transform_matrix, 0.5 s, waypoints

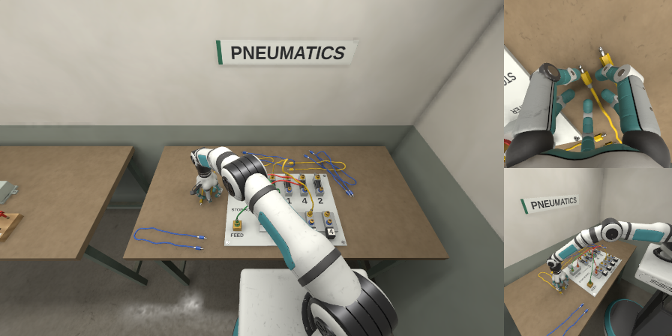R 595 402 27, -12 -2 -99, 98 15 -12, 49, tips 0 -33 147, 30 -10 147, 19 26 146, -19 26 146, -30 -10 146. Base. Camera 20 190 933, 64 0 -77, 0 -100 0
matrix: -0.155 0.981 -0.119 0.595 0.988 0.154 -0.019 0.402 0.000 -0.121 -0.993 0.027; gripper: 0.049; thumb: 0.000 -0.033 0.147; index: 0.030 -0.010 0.147; middle: 0.019 0.026 0.146; ring: -0.019 0.026 0.146; little: -0.030 -0.010 0.146
base: 0.000 0.000 0.000

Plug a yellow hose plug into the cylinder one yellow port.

matrix: -0.155 0.981 -0.119 0.596 0.988 0.154 -0.019 0.402 0.000 -0.121 -0.993 0.046; gripper: 0.050; index: 0.031 -0.010 0.146; ring: -0.020 0.027 0.146; little: -0.031 -0.010 0.146
